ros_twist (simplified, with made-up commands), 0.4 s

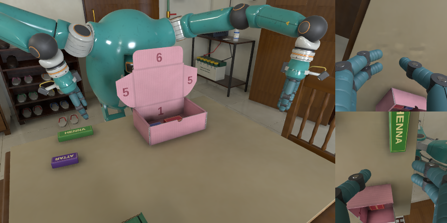R 308 -303 128, -6 31 -95, -99 7 9, 63, tips 0 -41 146, 12 40 147, -12 40 147. L 685 248 161, 0 -19 -98, 44 -88 17, 25, tips 0 21 145, 12 -21 147, -12 -21 147. Base. Camera 1047 -405 475, -76 46 -46, 51 86 0

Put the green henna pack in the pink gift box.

right_twist: {linear: {x: -0.061, y: -0.087, z: -0.040}, angular: {x: 0.11, y: 0.04, z: -0.02}}
right_gripper: {position: 0.064}
right_thumb: {thumb_x: 0.000, thumb_y: 0.000, thumb_z: 0.000}
right_index: {index_x: 0.000, index_y: 0.000, index_z: 0.000}
right_middle: {middle_x: 0.000, middle_y: 0.000, middle_z: 0.000}
left_twist: {linear: {x: 0.000, y: 0.000, z: 0.000}, angular: {x: 0.00, y: 0.00, z: 0.00}}
left_gripper: {position: 0.025}
left_thumb: {thumb_x: 0.000, thumb_y: 0.000, thumb_z: 0.000}
left_index: {index_x: 0.000, index_y: 0.000, index_z: 0.000}
left_middle: {middle_x: 0.000, middle_y: 0.000, middle_z: 0.000}
cmd_vel: {linear: {x: 0.000, y: 0.000}, angular: {z: 0.000}}
